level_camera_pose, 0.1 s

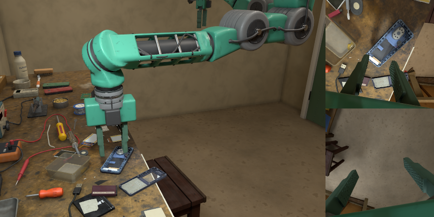R 220 154 1653, 0 100 0, 37 0 93, 104. L -120 357 603, 0 100 1, 95 0 30, 45. Base. Camera 1160, 0 37 93, 100 0 0
R555539663500600500537500593104 L470589401500600501595500530045 B500500500

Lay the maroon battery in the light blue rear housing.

L469589395500600500580500560045
